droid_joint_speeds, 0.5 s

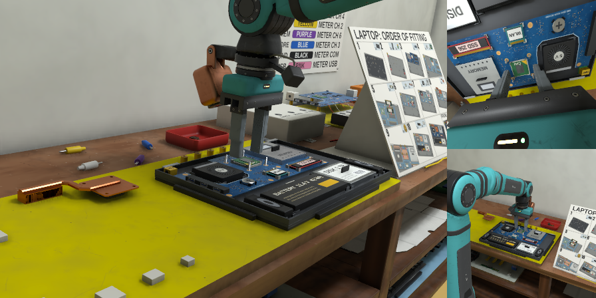R joints 14 -3 113 0 69 2, 596 -129 859, 0 0 -100, 27 96 0, 47. Camera 317 675 1086, 36 -90 -27, -91 -39 10

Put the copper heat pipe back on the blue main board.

[-0.27, 0.06, -0.08, 0.00, 0.02, 0.27, 0.40]
